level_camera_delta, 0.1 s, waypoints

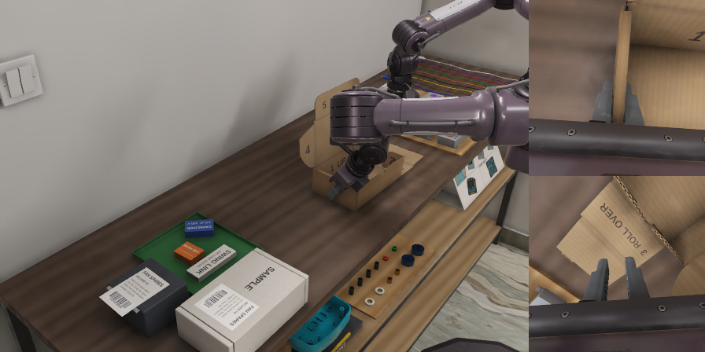R 372 721 1402, 0 100 0, -98 0 -17, 20. L 180 799 1188, -37 87 34, 67 -1 74, 9. Base. Camera 823, 0 53 85, 100 1 0

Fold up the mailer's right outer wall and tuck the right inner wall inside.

R522508530500446500480 L497513500502500503499 B500500500
